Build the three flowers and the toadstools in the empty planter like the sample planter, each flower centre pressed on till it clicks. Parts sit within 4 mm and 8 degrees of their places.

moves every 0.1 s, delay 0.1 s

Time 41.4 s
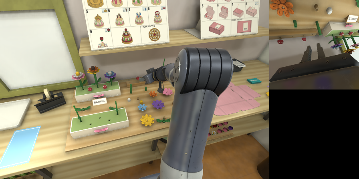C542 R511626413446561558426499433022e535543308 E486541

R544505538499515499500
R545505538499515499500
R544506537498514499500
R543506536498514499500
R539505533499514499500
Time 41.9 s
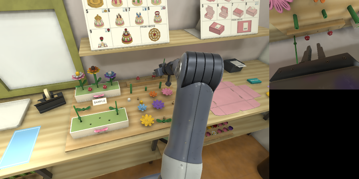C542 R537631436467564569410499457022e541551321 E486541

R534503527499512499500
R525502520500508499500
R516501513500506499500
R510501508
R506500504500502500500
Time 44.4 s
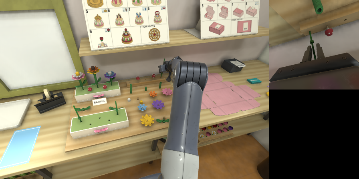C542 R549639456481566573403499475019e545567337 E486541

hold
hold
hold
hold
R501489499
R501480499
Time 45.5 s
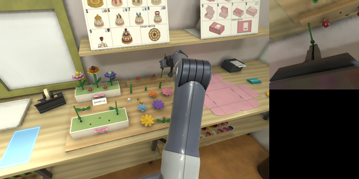C542 R550628453481566573403500475004e544561332 E486541

R507492452
R497493450498500500500
R483494451495500499500
R471495454493500498500
R464496457493499498500
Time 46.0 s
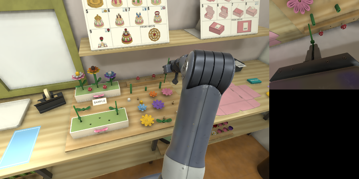C542 R550624430482568571403500475004e542547314 E486541

R464497460493499499500
R466496463494500499500
R473497471496500499500
R480498479497500500500
R483498482497500500500
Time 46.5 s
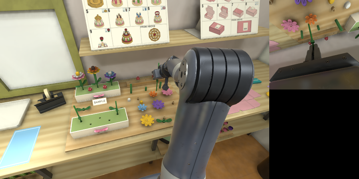C541 R532622409484575564403501475004e534538297 E486541

R482498480497500499500
R475497472497500499500
R469496466497500500500
R471496468
R476497474499499500500
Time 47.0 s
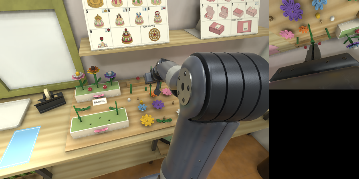C542 R522621398485579560403500475004e530535285 E486541

R482497481
R484497483499500500500
R478497477
R472496470
R471496468
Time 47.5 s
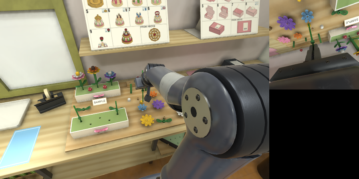C542 R510620385485580559403500475004e530534274 E486541

R473496471501500501500
R479497478
R484498484501500501500
R480498483501499501500
R472497478502499501500
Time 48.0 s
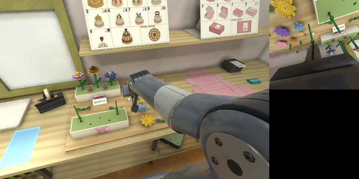C541 R495618370485579560403500475004e532534264 E486541

R463497475504500501500
R456497475505500502500
R453498478505500502500
R451499481506500502500
R456499484505500502500
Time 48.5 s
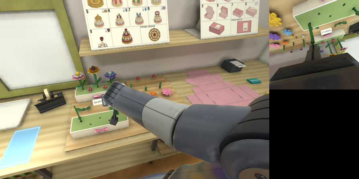C541 R475616357483573566403501475004e536534263 E486541

R463499486504500502500
R474499491503500502500
R483499494502500501500
R490500496
R494500498
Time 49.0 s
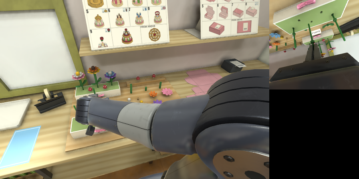C541 R457616350482568571403500475004e530534269 E486541

R497499499501500501500
hold
R500500500
R500500500
hold
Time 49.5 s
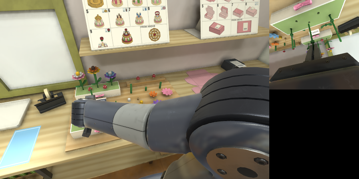C541 R455616349481567572403500475004e529534269 E486541

hold
hold
hold
R502500501
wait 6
R498503510499500499500
R496507518498499499500
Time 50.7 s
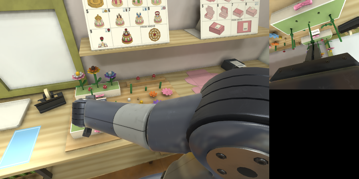C541 R455616350481567572403500475004e529534269 E486541

R496512517
R498513510
R499512504
R500509501
R501507500
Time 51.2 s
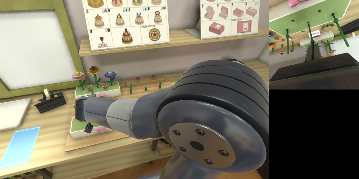C541 R453622356481568570403500474004e522534274 E486541

R501508500
R501510500
R501512500
R501516500
R500519500
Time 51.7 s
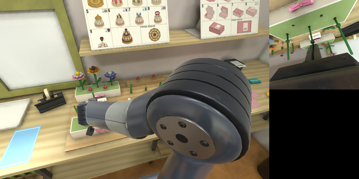C541 R453628356481568571403500474004e519535276 E486541

R500516500
R501511500
R501505500
hold
hold
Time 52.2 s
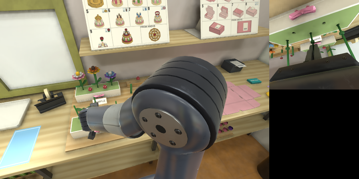C541 R453635356481568570403500474004e515536279 E486541

hold
R501499500500500500512
hold
hold
hold
hold
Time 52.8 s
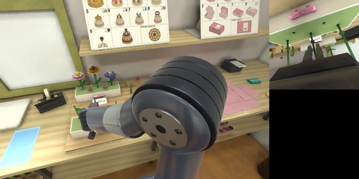C541 R453635356481568570403500474016e515536279 E486541

hold
R502494493
R505486487
R509476483
R514469485500501500500
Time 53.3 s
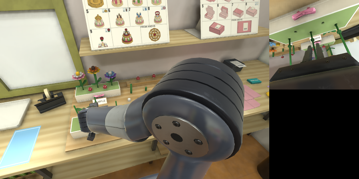C541 R454630352481568571403500474016e518535277 E486541

R521465497499504500500
R526464511499506500500
R529465522499507500500
R530469529499507500500
R531478536499507500500
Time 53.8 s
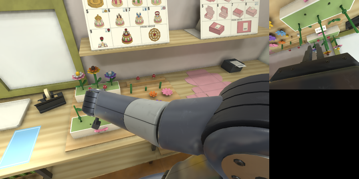C541 R465614355486569571402500481016e533534267 E486541

R530489541499507500526
R526502544499508499500
R523513546500508499500
R521520545500508500500
R520522545500507500500
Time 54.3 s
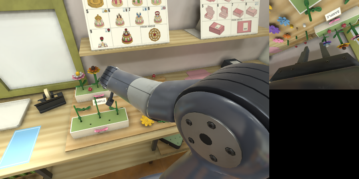C541 R481611379497571571400500496042e527534273 E486541

R519522545500507500500
R519523545500507500500
R519523544499506500500
R518522544499506500500
R519522545500507500500
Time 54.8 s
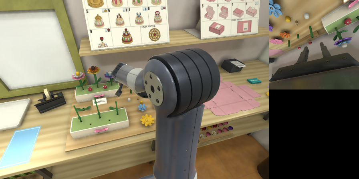C541 R491624404506572569400500509042e519538294 E486541

R519523544500507500500
R519523544500506500500
R518521542500506500500
R515519537500506500500
R512515531500505500500
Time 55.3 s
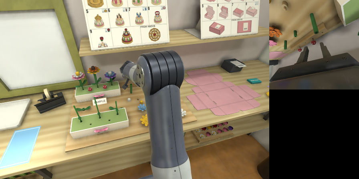C542 R501636427514573567402500521042e515549316 E486541

R509510522500503500500
R507507514500502500500
R504504508
R503502505
R502501503
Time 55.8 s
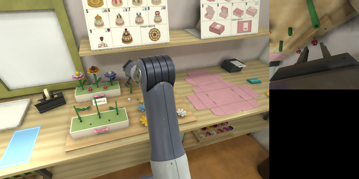C542 R504640437517573566403500526042e515556326 E486541

R501500501500501500500
hold
hold
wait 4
R500499498
hold
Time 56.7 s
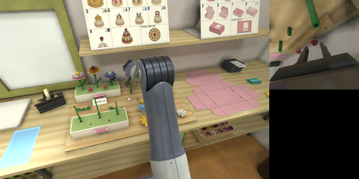C542 R505641438518573566404500526042e515557327 E486541

hold
hold
R502505506500500500497
R503512512
R503516514
R503514513
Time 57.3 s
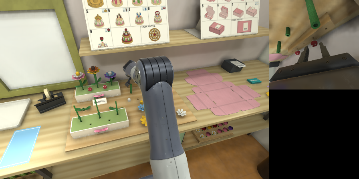C542 R505643440518573565404500526039e514559329 E486541

R503508507
hold
hold
R500499499501499500480
hold
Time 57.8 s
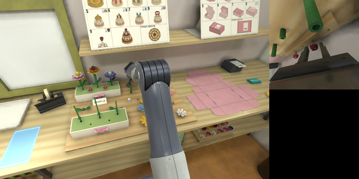C542 R506648444518573565404500526039e514563333 E486541

R500499499500500500500
hold
hold
hold
R501499500500500500494
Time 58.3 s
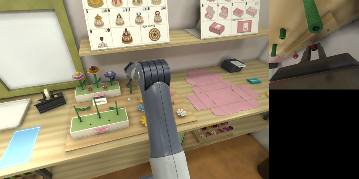C542 R506648443518573566403500526025e514563333 E486541

R501494499
R501484499
R501476498
R501475497
R503479490
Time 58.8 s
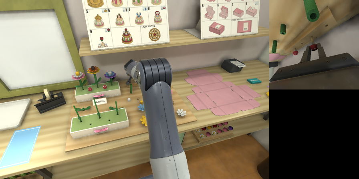C542 R506642443518573566403500526025e515561331 E486541

R506487478
R509491464
R511491453
R509490447500499500500
R504490446500497500500
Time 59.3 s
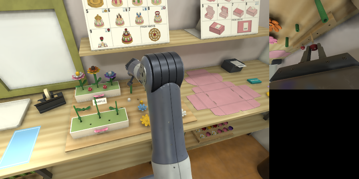C542 R509635432518573566403500526025e518550318 E486541

R498489445500495500500
R495489445499494500500
R493488445499494500500
R492488446499494501500
R492488446500493500500
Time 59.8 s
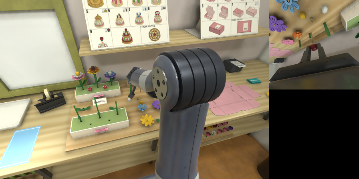C542 R509629403513573567402500518025e523538293 E486541

R492488446500493500500
R490488446499493500500
R487489447499493500500
R479491451499492500500
R470494455499492500500
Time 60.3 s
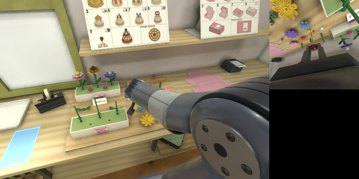C541 R503622371503573569400500504025e532534266 E486541

R461497463499492500500
R452500471499492501500
R446502480500492501500
R444504487500493500500
R443506490499493500500
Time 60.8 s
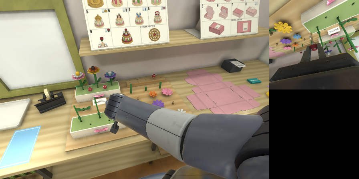C541 R485620353494573568400500491025e538534261 E486541

R443506491499493501500
R446505492500493501500
R453504493500494500500
R463503494500495500500
R474502496500497501500
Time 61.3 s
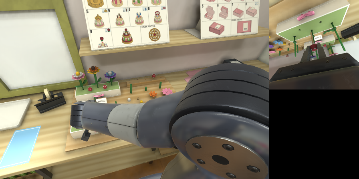C541 R453624347485573567402500478025e524534272 E486541

R484501497500498501500
R490500498
R494500499500499500500
R498500500500499500500
hold
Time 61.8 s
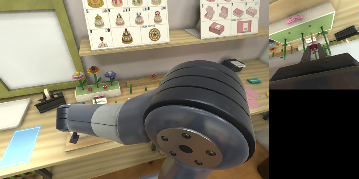C541 R444624345483573566403500475025e518535275 E486541

hold
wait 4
R501500501
hold
hold
hold
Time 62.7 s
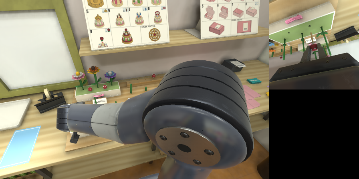C541 R444625345482573566403500474025e518535275 E486541

hold
hold
R501500500
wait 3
R500505499499500500500
R500511499499500499500
R500513500499500499500
R501512500
R501510500
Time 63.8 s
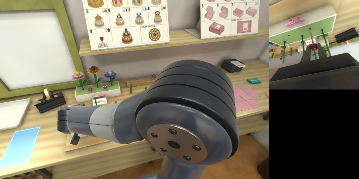C541 R444629345483574565403501474025e515535276 E486541

R501508500
R501507500
R501507500
R501509500
R500512500
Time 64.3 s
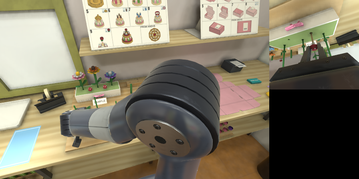C541 R444633345483574565403501474025e513536278 E486541

R500517500
R501520500
R501516500
R501510500
R501505500
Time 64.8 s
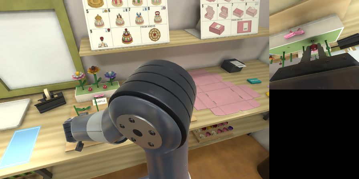C541 R444642345483574565403501474025e507538280 E486541

hold
hold
R501500500500500500510
hold
hold
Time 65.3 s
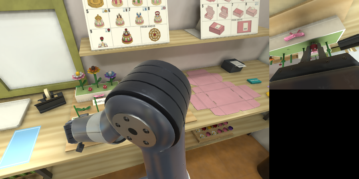C541 R444644345483574565403501474025e506538281 E486541

hold
hold
hold
hold
hold
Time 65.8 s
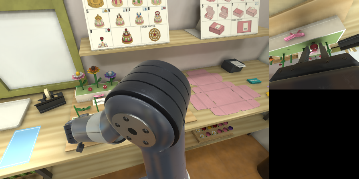C541 R444644345483574565403501474035e506538281 E486541

hold
hold
R503496491
R506492481
R512487474
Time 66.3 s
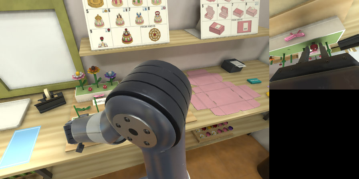C541 R444644345483574565403501474035e507538280 E486541

R519483472500501500500
R529477482500504501500
R537473496501507501507
R543471506502508500500
R545471511502508500500
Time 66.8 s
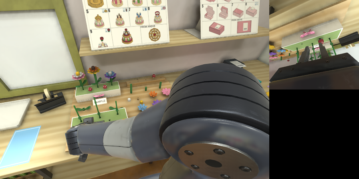C541 R456633334486573566402500479036e524534271 E486541

R546474517501507500500
R546478523501508500500
R542485531502509500500
R538493538502510499500
R533501544502510499500
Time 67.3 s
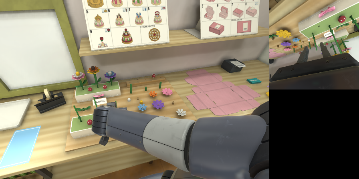C541 R479620345495571570400500494042e541535261 E486541

R528507547502509499500
R526510549502508499500
R525511549502508499500
R525511549503508500500
R525512549503508500500
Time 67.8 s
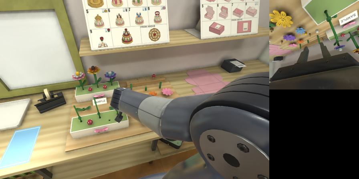C541 R495623370508570571401501510042e529534270 E486541

R525512549502508499500
R524512549502508499500
R524512549502508500500
R524511548502507500500
R524511549502507499500
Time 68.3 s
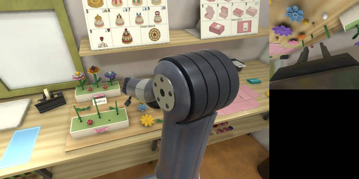C541 R508630395519567572403501525042e522537291 E486541

R524512549502508499500
R524512549502508500500
R524512548502507500500
R524512547502507500500
R523512546502508500500
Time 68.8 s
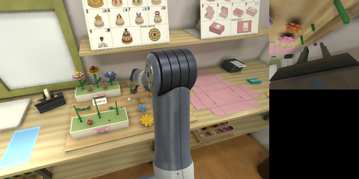C542 R520635419528565570407500537042e520547314 E486541

R521510542502507499500
R517509534502505499500
R512507525502504500500
R508504516
R505502510501501500500
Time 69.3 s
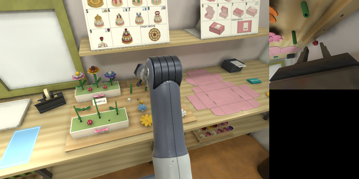C542 R531641442538563568413500549042e521559330 E486541

R503501506500501500500
R502500503
R501499501
hold
hold
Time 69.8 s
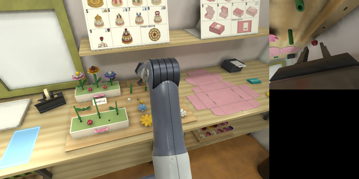C542 R533642445539563567413500550042e521562333 E486541

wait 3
R500499498
hold
R500499499
hold
hold
R504504506501500499497
R507509514
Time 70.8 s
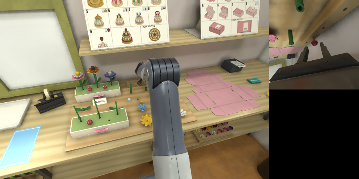C542 R533642445539563568413500550042e521562333 E486541

R508513516
R508511513
R505506507
R502501502
hold
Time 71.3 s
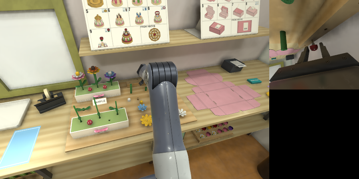C542 R536647452539562568413500550039e522568339 E486541

R500499499500500500481
hold
hold
hold
hold
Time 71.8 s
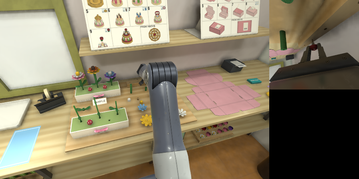C542 R536647452539562568413500550025e522568339 E486541

R501499499500500500494
hold
hold
hold
R500490499
R500481499
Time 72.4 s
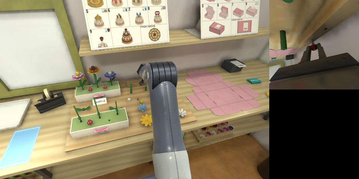C542 R536647452539562568413500550025e522568339 E486541

R500475498
R501476495
R504482485
R507490473
R510492461
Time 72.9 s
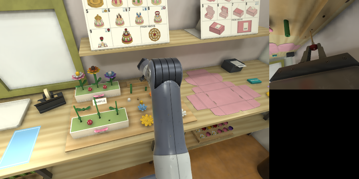C542 R537637449539562568413500550025e523562334 E486541

R510490453
R505485449500499500500
R497481451500497500500
R490477453500495500500
R485475454500494500500
